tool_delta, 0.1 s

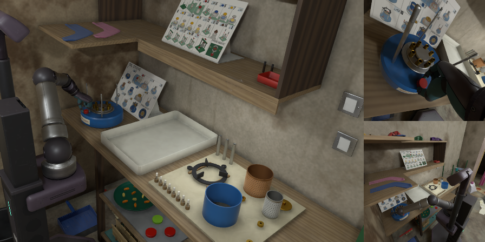R -495 922 1786, 1 100 0, 96 -1 28, 13, tips 18 28 124, 15 65 125, 7 45 63, -10 43 56, -22 41 51. Base. Camera 1008, 4 46 88, 100 -9 0

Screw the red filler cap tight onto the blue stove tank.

R500500500500500501487t501506499i501494499m500499500r500500500l500500500 B500500500
